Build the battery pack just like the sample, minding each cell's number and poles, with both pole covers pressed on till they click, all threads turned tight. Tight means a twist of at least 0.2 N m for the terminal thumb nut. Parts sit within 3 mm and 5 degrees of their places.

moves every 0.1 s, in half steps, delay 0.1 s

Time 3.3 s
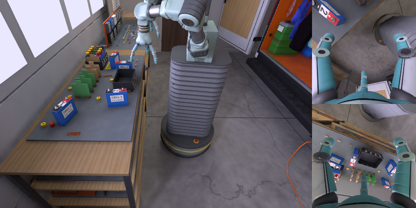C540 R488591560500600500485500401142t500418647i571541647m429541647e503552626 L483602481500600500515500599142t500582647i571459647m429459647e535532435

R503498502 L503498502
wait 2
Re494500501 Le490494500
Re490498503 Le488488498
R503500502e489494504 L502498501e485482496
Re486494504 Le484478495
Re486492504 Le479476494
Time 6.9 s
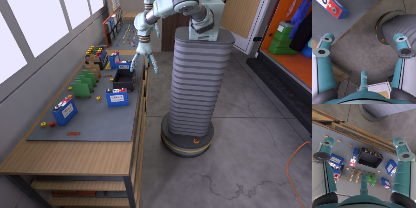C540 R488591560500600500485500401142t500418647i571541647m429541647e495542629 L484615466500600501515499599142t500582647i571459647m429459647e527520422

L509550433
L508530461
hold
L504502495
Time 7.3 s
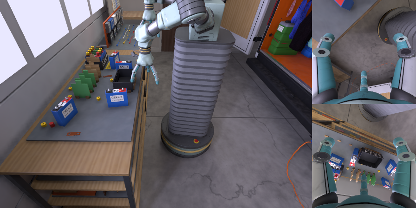C540 R488591560500600500485500401142t500418647i571541647m429541647e495542629 L485622457500600500515500599142t500582647i571459647m429459647e530526418

R503498502
hold
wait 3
R505496504 L505492504
R506494505
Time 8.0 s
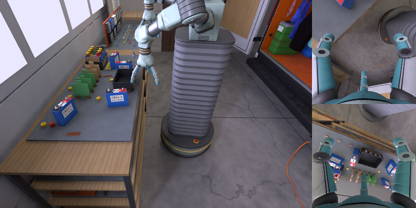C540 R488591560500600500485500401142t500418647i571541647m429541647e495542629 L485622457500600500515500599142t500582647i571459647m429459647e530526418

hold
hold
L504496501
hold
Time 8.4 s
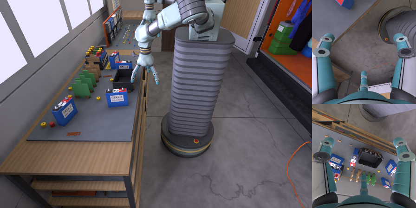C540 R488590560500600500485500401142t500418647i571541647m429541647e495542629 L485621457500600500515500599142t500582647i571459647m429459647e531525418

hold
B501502502
B508509510
B518521523
B528532536
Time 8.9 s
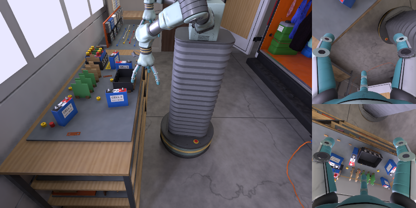C540 R484590554499600499489499401142t500418647i571541647m429541647e489542623 L485620450500600499511501599142t500582647i571459647m429459647e531525413

B532539542
R491502483 B532538541
B526531533
B516518520
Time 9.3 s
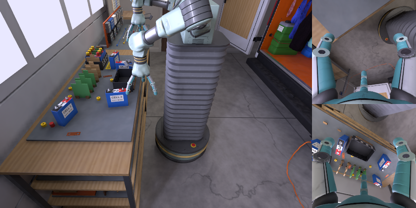C540 R468591528501600501499501400142t500418647i571541647m429541647e467542599 L479623426501600501501499600142t500582647i571459647m429459647e532526395

R521490522 B508509511
B511510514
B523520526
B534529538
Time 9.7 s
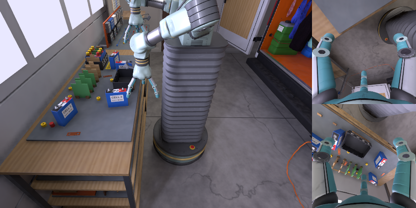C540 R468589524499600499504499400142t500418647i571541647m429541647e458542590 L484619422499600499496501600142t500582647i571459647m429459647e533525388

B539534543
B537533540
B529526530
B514513515
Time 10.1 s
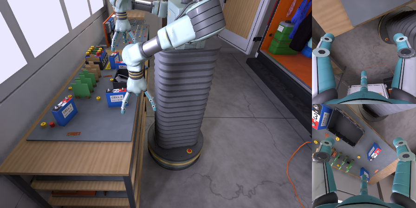C540 R448592490501600502515502401142t500418647i571541647m429541647e438542563 L477624391501600502484499599142t500582647i571459647m429459647e534526372

hold
hold
hold
hold
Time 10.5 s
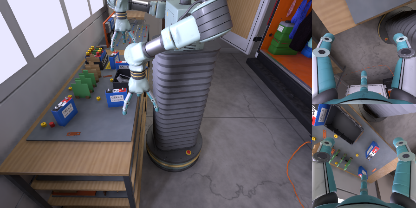C540 R454589498499600499515499401142t500418647i571541647m429541647e437542564 L482619398499600499485501599142t500582647i571459647m429459647e536525372

hold
hold
hold
hold
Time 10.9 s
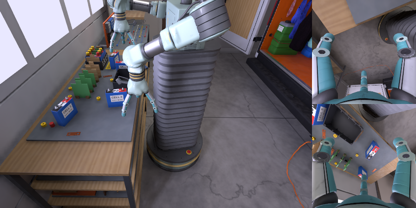C540 R451591493501600501515501401142t500418647i571541647m429541647e437542562 L479622394501600501484499599142t500582647i571459647m429459647e535526371

hold
hold
hold
hold
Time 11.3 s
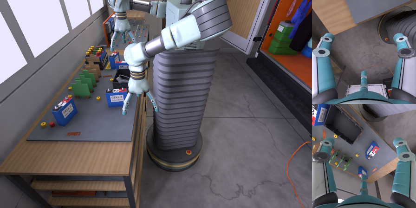C540 R452590495500600500515500401142t500418647i571541647m429541647e437542563 L480621396500600500484500599142t500582647i571459647m429459647e535525371

hold
R500498500t500503499i510506494m490506494
Rt500515504i518510488m482510488
Rt500536508 L505494507
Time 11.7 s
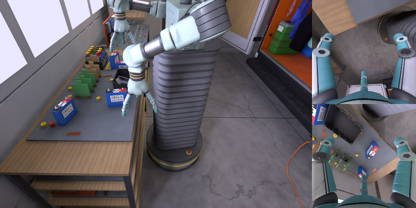C540 R452590494500600500515500401142t500422647i578545643m422545643e437542562 L479622395500600500484500599142t500582647i571459647m429459647e535525371

Rt500536506
Rt500539501
Rt500541492
Rt500539489i501501500m499501500
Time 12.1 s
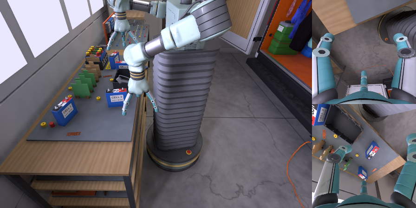C540 R452590495500600500515500401140t500470652i588551635m412551635e437542563 L480621395500600500484500599142t500582647i571459647m429459647e535525371

Rt500536485
Rt500532480
Rt500529476
Rt500523474
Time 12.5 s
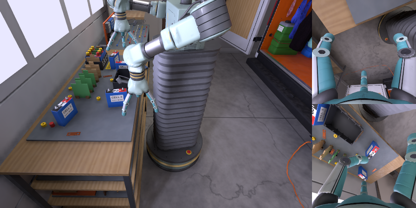C540 R452590495500600500515500401130t500513630i589551635m411552635e437542562 L480621395500600500484500599142t500582647i571459647m429459647e535525371

Rt500515477
Rt500507481
hold
R498502512500498500500
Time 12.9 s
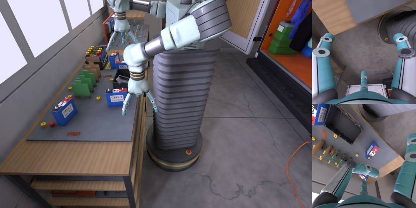C540 R452590495500600500515500401140t500528604i589551635m411551635e437542563 L480621395500600500484500599142t500582647i571459647m429459647e535525371

R489510530500492500500
R475522557500482500500
R459534587500474500500t500500501
R445546615500466500500t500501502
